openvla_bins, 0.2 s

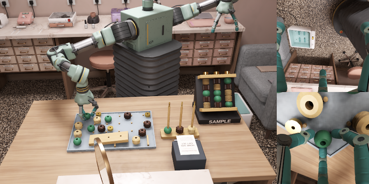R -265 118 1348, 2 84 54, -97 15 -19, 37, tips 0 -26 146, 23 14 146, -23 14 147. L 485 -376 1516, 2 84 55, -78 35 -52, 142, tips 0 82 147, 71 -41 147, -71 -41 147. Base. Camera 859, -2 -84 -54

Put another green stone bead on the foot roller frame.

128 128 128 128 128 128 56 128 124 128 132 130 128 125 130 128 128 128 128 128 128 128 255 128 128 128 128 128 128 128 128 128 128 128 128
